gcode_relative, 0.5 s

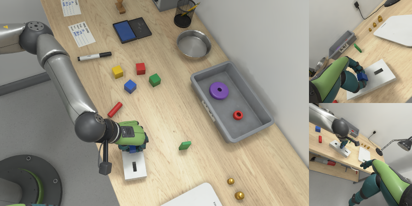R 513 0 236, 0 0 -100, 90 43 0, 96, tips 15 -12 123, 24 105 124, 6 106 125, -10 40 66, -21 39 60. L 666 259 58, 2 -1 -100, -87 -49 -1, 18, tips 15 -28 125, 24 -60 126, 6 -61 126, -10 -43 56, -22 -42 51. Camera 720 47 814, -4 46 -89, 96 26 10

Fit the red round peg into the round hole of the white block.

T2 G91 G1 X0.0 Y0.0 Z0.0 A0.0 B0.0 C0.0 S43.8
T2 M100 (thumb) -0.3 12.4 0.2
T2 M100 (index) 0.1 -16.1 0.1
T2 M100 (middle) 0.1 -14.4 0.1
T2 M100 (ring) 0.2 1.5 5.8
T2 M100 (little) 0.1 1.6 4.6
